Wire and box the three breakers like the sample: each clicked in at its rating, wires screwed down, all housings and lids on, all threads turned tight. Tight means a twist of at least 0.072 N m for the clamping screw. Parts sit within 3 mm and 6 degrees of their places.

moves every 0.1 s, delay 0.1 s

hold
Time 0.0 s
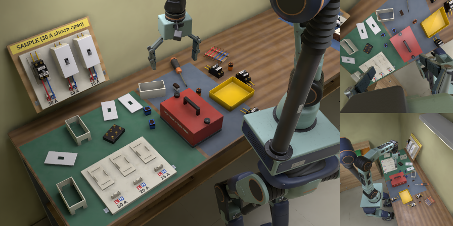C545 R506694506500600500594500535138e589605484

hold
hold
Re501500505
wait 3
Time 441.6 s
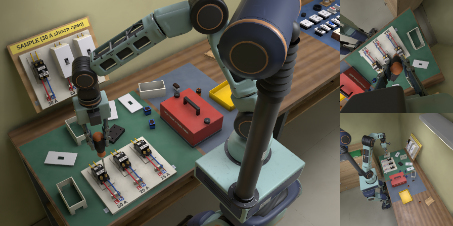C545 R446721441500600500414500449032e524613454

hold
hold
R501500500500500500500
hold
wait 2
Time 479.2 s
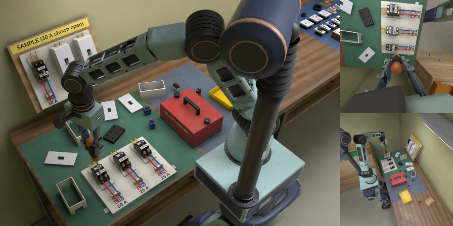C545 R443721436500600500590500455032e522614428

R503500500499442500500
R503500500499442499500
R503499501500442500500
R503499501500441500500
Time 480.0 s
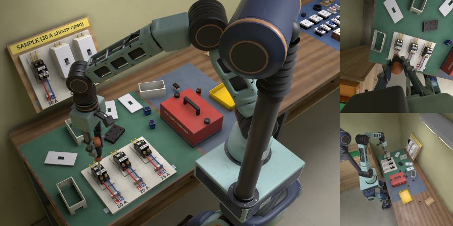C545 R445721436500600500527500596032e523612437

R500500503499440500500e501500507
R499500503500441500500
R498500502500441500500
R498500503500441500500
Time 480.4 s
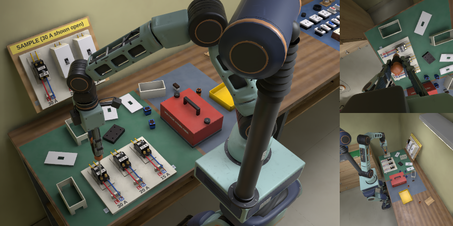C545 R445721437500600500434500575032e523612442

R498500503500441500500
R498500501500441500500
R497500500500441500500
R497500500500441500500
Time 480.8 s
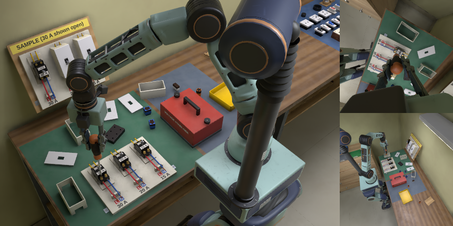C545 R444721438500600500400500496032e522613446

R497499499499446500500
R498499499499466500500
R500500500500487500500
hold
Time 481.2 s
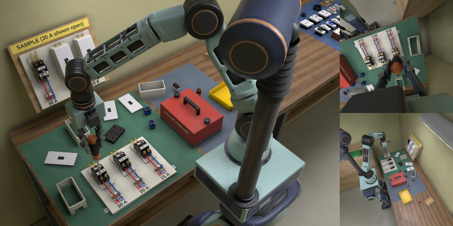C545 R443721438500600500422500438032e521614450

R500500500
hold
hold
hold
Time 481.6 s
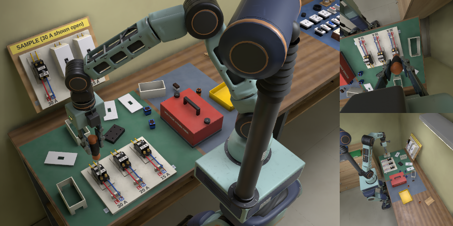C545 R443721438500600500422500437032e521614450

R500501500
R499502501
R499504501500503500500
R500504500500508500500
R501503500500524500500
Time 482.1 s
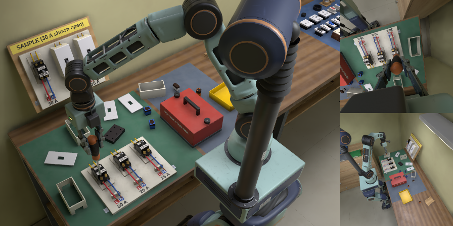C545 R442722438500600500421500439032e521614450

R502502500500540500500
R503502500500551500500
R503502499500557500500e502497485
R503502498500559500500
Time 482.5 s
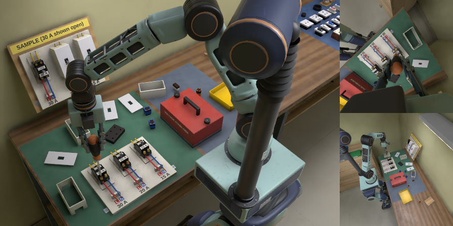C545 R443722439500600500400500497032e522613445

R503502497501559500500
R502502497500560500500
R502502498500560500500
R501502497500559500500
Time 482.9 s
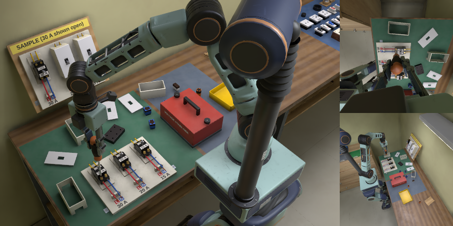C545 R444722438500600500434500575032e522612440

R501502496500559500500
R500502496500559500500
R499502497500560501500
R499502497500559501500
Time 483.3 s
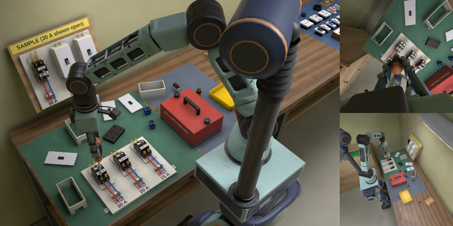C545 R445722436500600501516499599032e522612436

R498502497500559501500
R497502498500560501500e498503486
R497502499500559501500
R497502499500560501500
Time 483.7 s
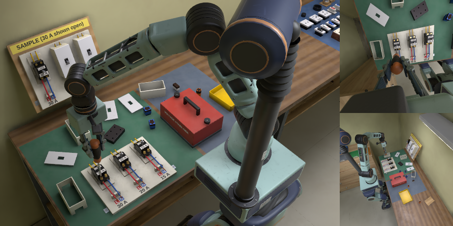C545 R444722436500600500580499560032e522613432

R496502500500560501500
R496502500500560501500
R497502501500559501500
R497502502500559501500
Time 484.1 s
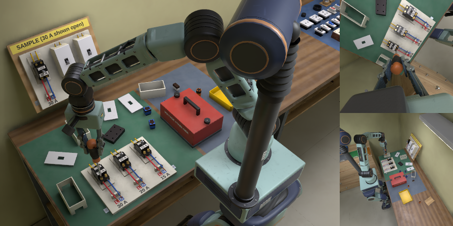C545 R442722436501600500594499465032e521615426

R498502502500556501500e498504485
R499502501501535501500
R499502499501513501500
R499502500
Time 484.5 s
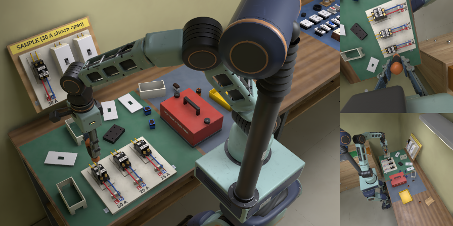C545 R442722436500600500555500416032e520616422

hold
hold
hold
R500498500500496501500
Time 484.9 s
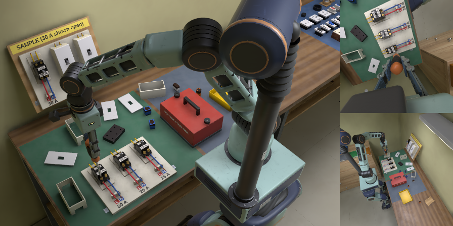C545 R442722436500600500554500416032e520616422

R501495499500489501500
R501494499500475500500
R502496498500461500500
R502499499500451500500
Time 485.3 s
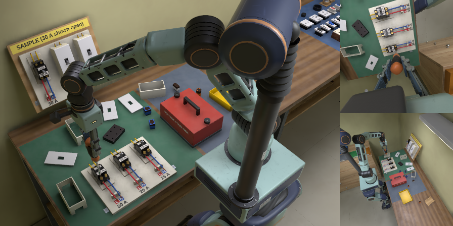C545 R442721436500600500569500428032e521615424

R503500499499445500500
R503500499499442499500
R503500499500442499500
R503500500500440500500
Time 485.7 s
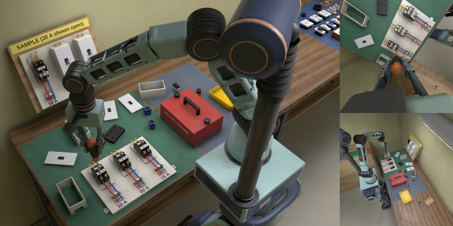C545 R443721436500600500600500510032e522613430

R503500501499441500500
R503500502499442500500
R502500502500441500500
R502500502500441500500
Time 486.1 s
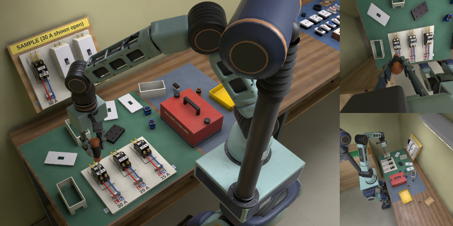C545 R444721436500600499564500577032e523612434

R501500503500442500500e500500506
R500500504500441500500
R500499503500441500500
R499499503500440500500
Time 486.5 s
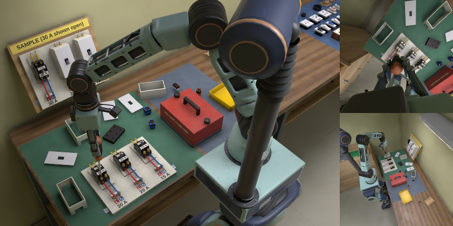C545 R445721437500600500482500598032e524612438

R498500502500441500500
R498501502500441500500
R498500502500441500500
R498500502500441500500
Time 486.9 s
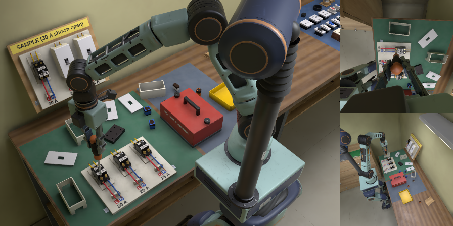C545 R444721438500600500412500548032e523612442

R497500501500441500500
R497500499500442500500
R497500499500446500500e497502507
R498500500500465500500
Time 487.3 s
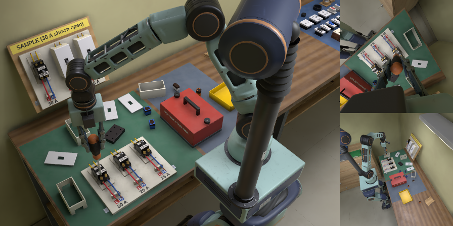C545 R443721438500600500411500453032e522613448

hold
hold
R501499500500500500500
hold
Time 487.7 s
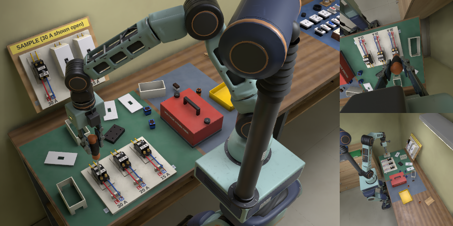C545 R443721438500600500423500436032e521613448

R500500500
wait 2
R500501499
R500503499
R500505500500503500500
R500505500500508500500
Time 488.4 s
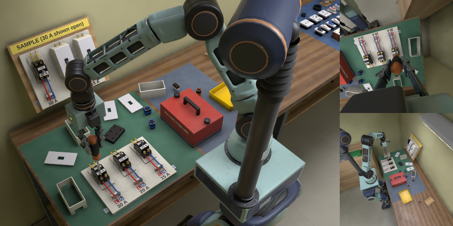C545 R443722438500600500423500436032e521614448

R501503500500523500500
R502503500500540500500
R503503500500551500500
R503503500500557500500
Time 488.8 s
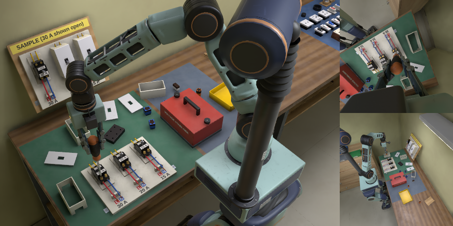C545 R443722438500600500403500475032e522613446

R503503499500559500500
R503503498500560500500
R502503497500559500500
R502503497500559500500
